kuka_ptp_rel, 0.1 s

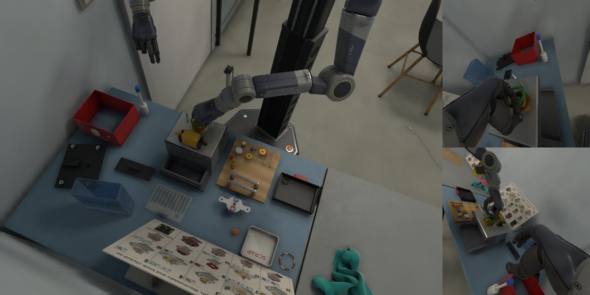R joints 80 35 -66 89 79 -80 -64, 460 -275 312, 15 21 -97, 55 79 26, 43, tips 16 18 125, 24 76 126, 7 75 126, -10 40 66, -21 39 59. L joints 25 25 -65 79 31 -54 -4, 476 -14 188, -8 -8 -99, -76 65 0, 0, tips 18 -37 106, 19 -53 108, 7 -44 65, -10 -41 57, -22 -41 52. Torso joints 810. Base. Camera 898 404 1068, -38 -30 -88, -67 74 4

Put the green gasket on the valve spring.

R: GRIP(42.0)
L: PTP_REL {A1 -0.43, A2 0.35, A3 0.07, A4 -0.56, A5 0.07, A6 -0.18, A7 0.22}
L: GRIP(0.4)
